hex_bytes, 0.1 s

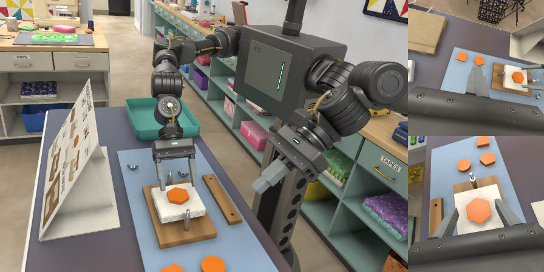R -16 521 684, 24 72 -65, -94 0 -34, 76. L 143 359 485, -66 71 -26, -36 0 93, 0. Base. Camera 628, 5 47 88, 99 -10 0

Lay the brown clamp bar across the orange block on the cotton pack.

80375D78D7FF7F58014F2800800800800800800FFF800800800
